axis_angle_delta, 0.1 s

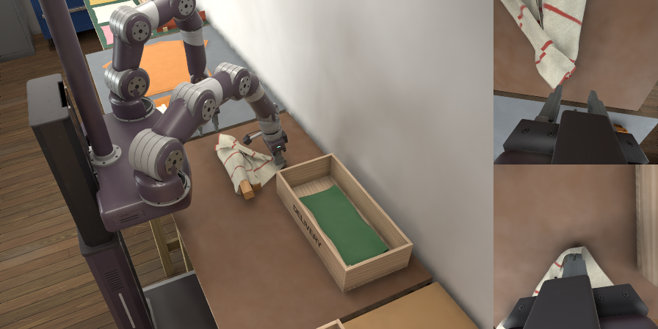R 495 85 826, 15 0 -99, -3 -100 0, 2. L 304 281 897, 1 1 -100, -100 0 -1, 50. Base. Camera -11 -1060 1923, 24 71 -66, 93 -37 -6

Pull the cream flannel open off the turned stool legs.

right position: 0.0 0.0 0.0; gripper: 0.1
left position: 0.1 -0.2 -0.1; rotation: -0.01 0.01 1.00 2.8
base: 0.0 0.0 0.0
